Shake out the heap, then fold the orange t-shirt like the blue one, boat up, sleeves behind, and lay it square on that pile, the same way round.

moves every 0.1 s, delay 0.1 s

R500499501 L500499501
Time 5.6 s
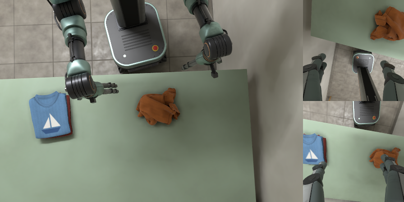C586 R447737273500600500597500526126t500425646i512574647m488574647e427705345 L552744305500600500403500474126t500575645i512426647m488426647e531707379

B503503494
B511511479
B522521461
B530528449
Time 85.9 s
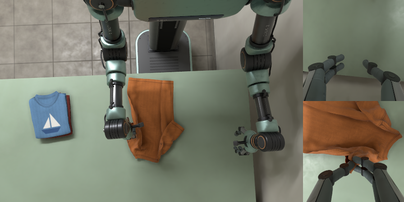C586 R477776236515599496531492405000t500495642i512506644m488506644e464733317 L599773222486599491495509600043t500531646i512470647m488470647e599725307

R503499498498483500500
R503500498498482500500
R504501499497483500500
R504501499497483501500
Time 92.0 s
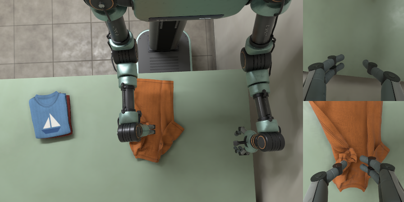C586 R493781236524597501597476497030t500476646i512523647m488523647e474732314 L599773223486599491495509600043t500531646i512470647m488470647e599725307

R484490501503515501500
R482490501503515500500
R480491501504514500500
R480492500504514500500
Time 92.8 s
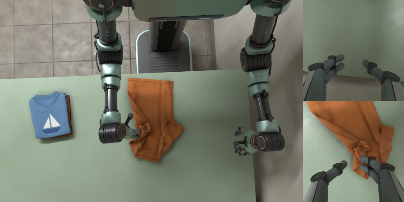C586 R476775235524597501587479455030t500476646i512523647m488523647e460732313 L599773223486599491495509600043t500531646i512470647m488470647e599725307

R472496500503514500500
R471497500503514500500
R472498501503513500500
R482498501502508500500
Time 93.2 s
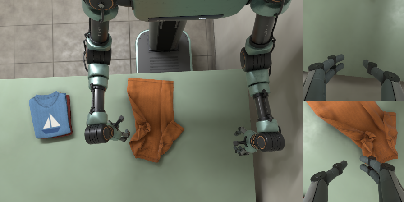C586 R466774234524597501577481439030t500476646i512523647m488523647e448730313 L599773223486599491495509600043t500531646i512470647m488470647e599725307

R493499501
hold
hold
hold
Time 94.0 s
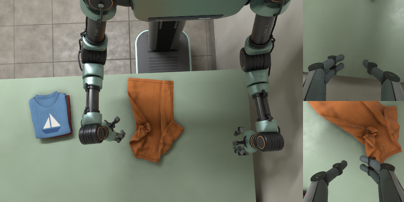C586 R460773234524597501573483433030t500476646i512523647m488523647e443729313 L598774222486599491495509600043t500531646i512470647m488470647e598725307

B500453501
B500455500
B500467500
B500483500
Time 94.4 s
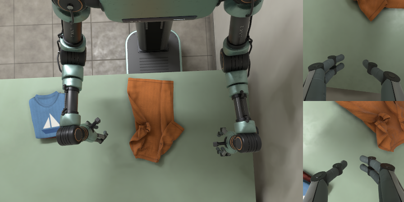C586 R438774233525597501572482433030t500476646i512523647m488523647e425729311 L576773221487599491495509600043t500531646i512470647m488470647e580725306

hold
hold
hold
hold
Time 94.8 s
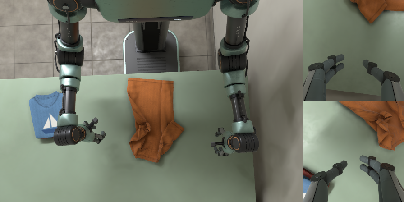C586 R440773233524597501573483433030t500476646i512523647m488523647e422729311 L577774222486599491495509599043t500531646i512470647m488470647e576725306

hold
hold
hold
hold
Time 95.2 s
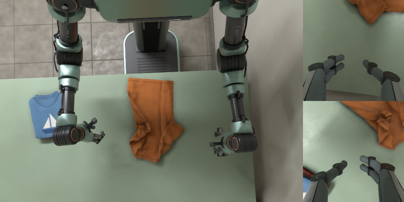C586 R438774233525597501573483433030t500476646i512523647m488523647e421729311 L575773221487599491495509600043t500531646i512470647m488470647e576725306

hold
hold
R510499502500499499500 L490499506499504501500t500499500i500501500m500501500
R520500502499498497500 L480499511499508503500
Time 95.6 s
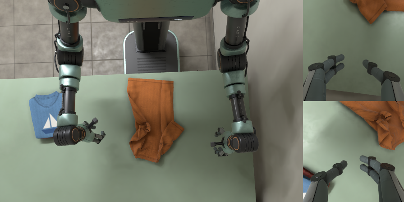C586 R439773233524597501573483433030t500476646i512523647m488523647e421729311 L576773222486599491495509600043t500531646i512470647m488470647e576725306

R526500502499497497500 L476501513499510503500t500496499i500503499m500503499
R526500503499498497500 L478502513499510503500t500498500i500502500m500503500
R525501502499498497500 L478502512499510503500t500495499i500504499m500503499
R524502502499497497500i500499500m500499500 L478503512499510504500t500499500i500502500m500502500
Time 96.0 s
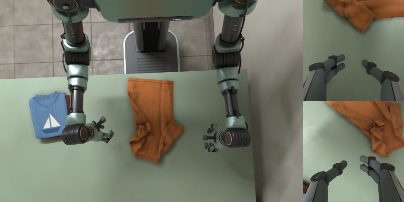C586 R449774234529596501574479436030t500476646i512523647m488523647e428731312 L566774226481598491509511599038t500528645i512472646m488473646e572728310

R523502502499497497500 L478503511499509504500t500496499i500503500m500502500
R524503502500498497500 L479504511499509503500t500500501i500501501
R522503502500498497500 L480504510498510503500t500497500i500502500m500502500
R523503502499497496500 L480505511498510503500t500500501i500501500
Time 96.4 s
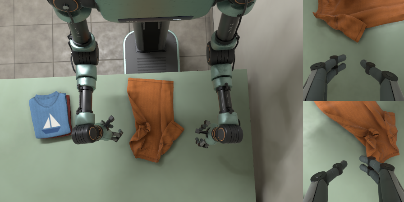C586 R459776235533594502575475439029t500476646i512522647m488522647e436732312 L556776230475597493523513597033t500525645i512475647m488475646e567730313

R522503502499497497500 L480505510499510503500t500496499i500503499m500502500
R522504502499498497500 L480506509499510504500t500499500i500501500m500499500
R521505501499498497500 L481507509499509504500t500501500m500501500
R520506502499498497500 L482508509498509503500t500501500m500499500
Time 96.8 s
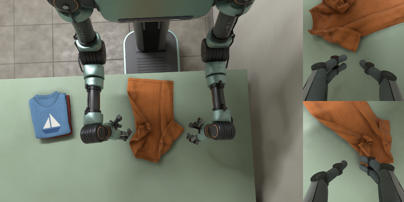C586 R469777235537593502576471442029t500476646i512522647m488522647e442732313 L548779234469595495536517592030t500523645i512477646m488476646e562731316

R520507502499499497500 L483509508497509503500m500501500
R519509502499499497500 L483511509497509503500i500501500m500502500
R519510502499498497500 L483512508498508503500t500497499i500502499
R518511502499498497500 L483513507498508504500t500499500i500501500
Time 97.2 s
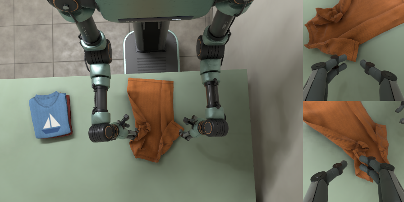C586 R477781235541591502576467444029t500476646i512522647m488522647e448732314 L540783237464593496547522586030t500524645i512477646m488477646e558732319

R518512501499499497500 L484514506498509504500t500497500i500503500m500502500
R516512501500499497500 L486514506498508503500t500492498i500506499m500506499
R510507501 L491508504498505502500t500498500i500501500m500501500
Lt500503501i500498501m500499501
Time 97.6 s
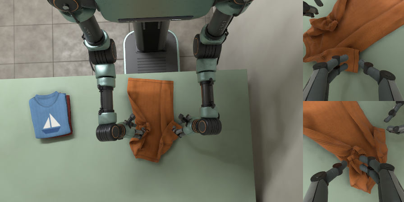C586 R484786236545589503576464446029t500476646i512522647m488522647e452732314 L534789239460592498555526580023t500520645i512480646m488479646e555732320

Li500497501m500497501
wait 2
R500499501
hold
L500500499
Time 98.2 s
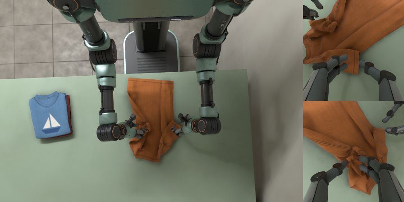C586 R485787236545589503576463446029t500476646i512522647m488522647e452732314 L533789240459591498556527578027t500523645i512478647m488478647e554733321

hold
hold
hold
R501504501 L500504501
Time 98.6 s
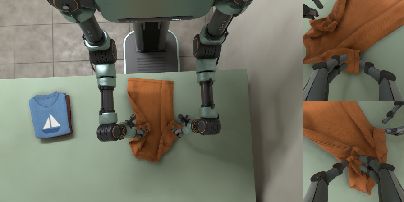C586 R485787236545589503576463446029t500476646i512522647m488522647e452732314 L533790239459591498556527578027t500523645i512478647m488478647e554732320

R502510501 L499510502
R503514501 L498514501
R503515501 L497515501
R503514501 L497514501
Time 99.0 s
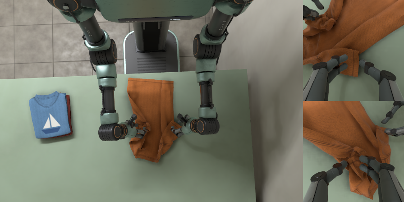C586 R486790236545589503576463446029t500476646i512522647m488522647e453732314 L533794239459591498556527578027t500523645i512478647m488478647e554732320

R502511501 L498512501
R501506501 L499507501
hold
hold
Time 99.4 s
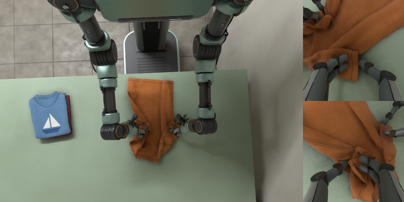C586 R487795236545589503576463446029t500476646i512522647m488522647e453732313 L532798239459591498556527579026t500522645i512478647m488478647e554732319

Rt500501500i500499500m500499500
R500500500t500507498i500495499m500495499 Lt500496499i500504499m500504499
Rt500512496i500491497m500491497 Lt500490497i500509497m500508497
Rt500514495i500489497m500490497 Lt500487496i500511497m500511497
Rt500507498i500494498m500494498
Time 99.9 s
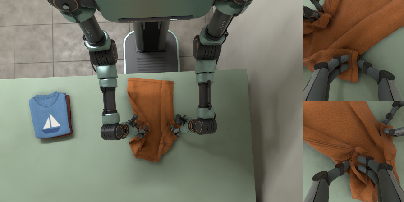C586 R487796236545589503576463446018t500482644i512518646m488518646e453732313 L532799239459591498556527579019t500518644i512482646m488481646e554732319

Rt500501500i500498500m500498500 Lt500500501i500501501m500502501
Rt500497502i500501501m500501501 L500499501t500505503i500497502m500497502
R500500501t500496502 Li500498502m500497502
Rt500501500i500499500m500499500 Lm500499501
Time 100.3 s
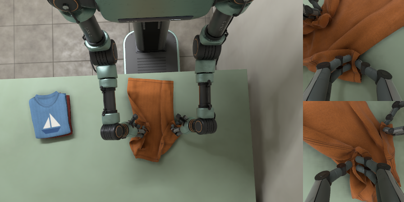C586 R487796236545589503576463446008t500488643i512513645m488513645e453732313 L532799239459591498556527579010t500513644i512486645m488486645e554732319

R500500501t500504499i500497499m500497499 L500500501t500500501
Rm500497500 Li500501500m500501500
Rt500508497i500493498m500493498 Lt500497499i500503499m500503499
R500500501t500510496i500491497m500491497 Lt500496499i500504499m500504499
Rt500514493i500488495m500488495 Lt500492497i500507498m500507498
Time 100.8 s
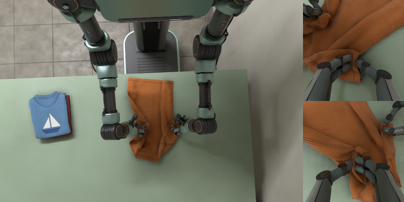C586 R487796236545589503576463446001t500492642i512510644m488510644e453732313 L532799239459591498556527578009t500513644i512487646m488486646e554732319

Rt500511495i500490497 Lt500494498
R499500501t500512494i500490496m500489496 Lt500495498i500505498m500505498
Rt500514493i500489495m500488495 L500500501t500495499i500505499m500505499
R500500501i500489495m500487495 Li500504499
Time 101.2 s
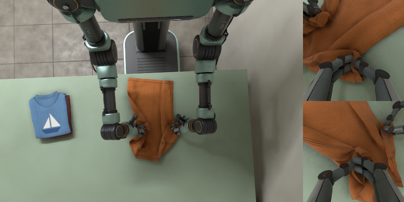C586 R487796236545589503576463446000t500495641i512506644m488507644e453732313 L532799239459591498556527578000t500508643i512492645m488491645e554732319

Rt500513493m500488495
Rt500512494i500490496m500489496 Li500504499
Rt500513493i500489495m500487495 Lt500494497i500505498m500505498
Rt500515492i500488495m500486494 Li500506498m500506498
Rt500516491i500487494m500485493 Lt500493497
R500500501
hold
Ri500487494 Lm500507498
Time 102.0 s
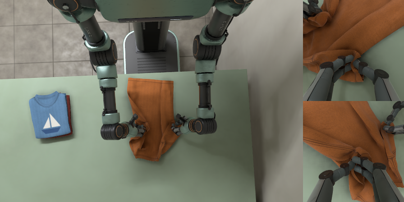C586 R487797236545589503576463446000t500495642i512505644m488507645e453732313 L532799239459591498556527578000t500507643i512492645m488491645e554732319

hold
Rt500517491 Li500506498
Lt500490496i500508497m500509497
R499498501i500487493 L500499501t500487493i500511495m500512495
R499491500499498500500t500517490i500486493m500484493 L500492501501499500500t500484492i500513494m500514494
R498484499498497501500 L500485500t500482490i500515493m500516493
R497480499498496502500 L501481499501498500500t500488494i500510495m500511495
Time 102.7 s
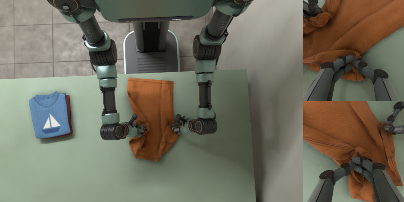C586 R486795236545589503577463448000t500496642i512504644m488507645e453732313 L532797239459591498555526579000t500506643i512493645m488492646e554732319

R496481499498496502500 L502482498501498500500t500493497i500506498m500506497
R494483498498497501500m500484492 L502482497501498500500
R493485498498496501500 L502483496501497500500
R491487498497493502500 L503485496502495499500m500507497
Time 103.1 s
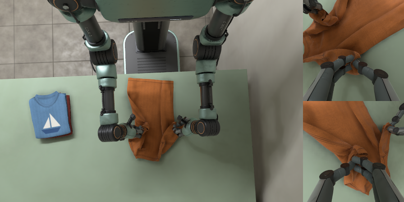C586 R484787235543590502580463453000t500496642i512504645m488507645e453732313 L533790238459591498553525581000t500507644i512493646m488492646e554732319

R489487498496491504500 L504485494503492497500
R487488497496490504500 L505485492504490496500
R485488496496489504500 L507486489504490497500
R481490496496489504500 L509487487504490497500
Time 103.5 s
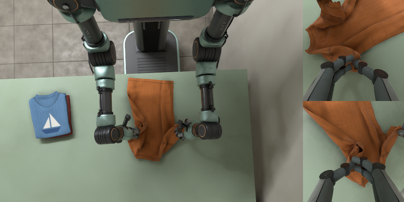C586 R479782233538593502587465466000t500496642i512504644m488507645e452731312 L535784235463593498543519588000t500507644i512493646m488492646e554731317

R479491495495489504500 L511488485504490496500
R477492495495489504500 L511488483504490496500
R478493496496490504500 L510490484503491497500
R485495498498493503500 L507493490502494498500
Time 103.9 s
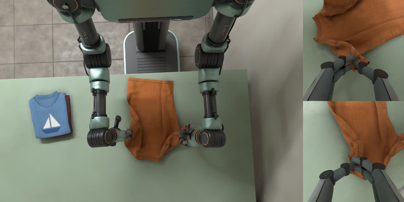C586 R470779231532595502593469483000t500496642i512504644m488507645e447731309 L540779228468595498531512594000t500507644i512493646m488492646e555728310

Rt500517490
R500499501
hold
L500499501
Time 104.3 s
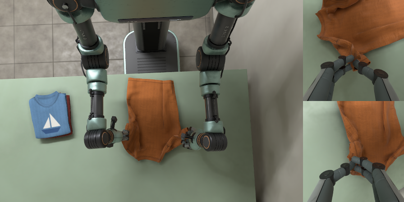C586 R467778230530595502595470488000t500496642i512504644m488507645e445731308 L541779226469595499527510596000t500507644i512493646m488492646e556727307

hold
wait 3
R500499501
hold
R495500499499498501500 L502500499501495499500
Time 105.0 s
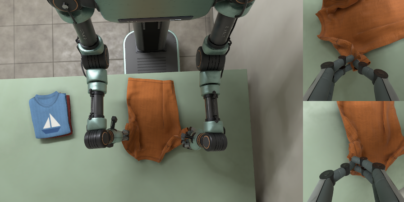C586 R468778230530595502595470487000t500496642i512504644m488507645e445731308 L541778226469595498528510596000t500507644i512493646m488492646e556727307

R488502497498494503500 L505502495503489498500
R483503495498492504500 L507503493504485498500
R483503495498492504500 L507503493504484498500
R484503496498492505500 L507503493504484497500
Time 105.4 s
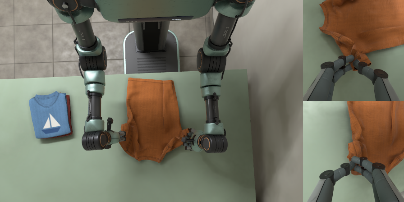C586 R462780228526596502596474496000t500496642i512504644m488507645e443730307 L543780224472596498512505599000t500507644i512493646m488492646e557726305

R486503497497491505500 L507503494504484497500
R486503497497491505500 L507504495504484497500
R486504497498492505500 L507504495504484498500
R487504497498492505500m500483492 L506503495504484498500
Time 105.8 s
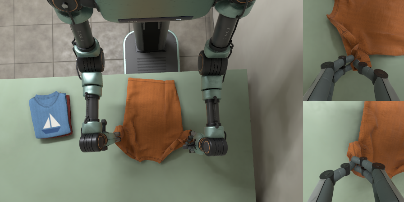C586 R456782226519598502598481509000t500496642i512503644m488507645e441729305 L546782221476597498488499599000t500507644i512493646m488492646e558725302

R489504497498492504500 L505504496504484497500
R489505497498493504500 L504504496504484497500
R489505498499494503500i500487493 L504504496503484498500
R490504498499494503500 L505505497503484498500
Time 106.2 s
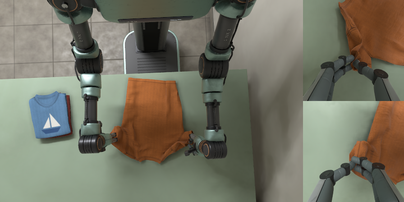C586 R451784224513599501597487520000t500496642i512503644m488507645e440729304 L548784218480598499465494593000t500507644i512494645m488492646e558723299

R490505498499494503500 L505506497502484498500
R491505498499494502500 L504505497502485499500
R491505498499495502500 L504506498503484499500
R492506498499495502500 L503506498503484498500
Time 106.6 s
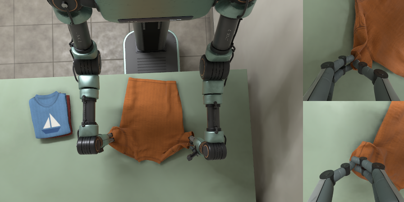C586 R446787223510600501595490529000t500496642i512503644m488507645e439728303 L550787216482598498444491582000t500507644i512494645m488492646e559722298

R492507499499494503500 L503506499503484498500
R493507499499494503500 L503506498502484498500
R493506499499495502500 L503506499502484498500
R495504500500496502500t500517490 L502504500502489499500
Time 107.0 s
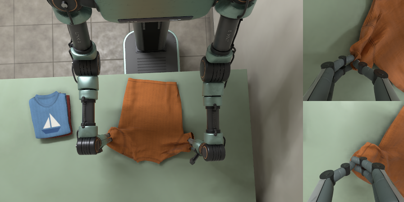C586 R443790222506600500593494537000t500496642i512503644m488507645e438728302 L552790215486599499426490566000t500507644i512494645m488492646e559720296

R498501501500498501500
L501499501500499500500
hold
hold
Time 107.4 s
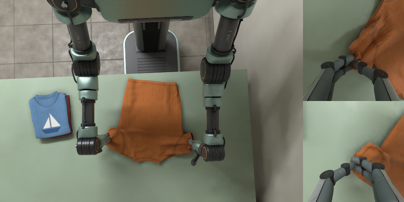C586 R442791222505600500592495539000t500496642i512503644m488507645e438728301 L552791215486599499421489560000t500507644i512494645m488492646e559720295

L500499501
hold
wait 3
R502493500500503499500 L501500501500500502500
R504487499500506498500 L501501501500500505500
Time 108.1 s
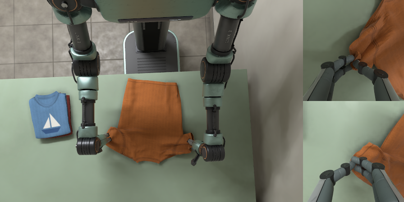C586 R442791222505600501592495539000t500496642i512503644m488507645e438728301 L552791215486599499421489560000t500507644i512494645m488492646e559720295

R506484499500507498500 L502502501500500506500
R507485499501507499500 L503503501499500506500
R509485499501507499500 L503503501499500506500
R510486498501507498500 L502503501500500505500
